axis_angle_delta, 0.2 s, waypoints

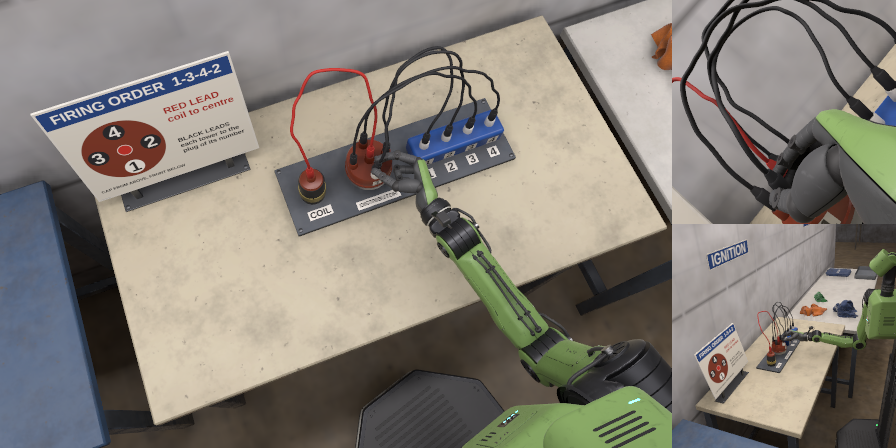R 628 -184 136, 81 58 -10, 59 -81 0, 10, tips 15 35 123, 23 59 125, 6 60 125, -10 44 56. Base. Camera 279 177 1242, 26 -18 -95, -59 -81 0

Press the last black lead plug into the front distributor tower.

position: -0.1 -0.1 -0.2; rotation: 0.12 0.98 0.15 0.4; gripper: 0.0; thumb: 0.3 2.8 -1.2; index: -0.2 -1.3 -0.5; middle: -0.1 -1.7 -0.8; ring: 0.0 0.0 0.0
base: 0.0 0.0 0.0
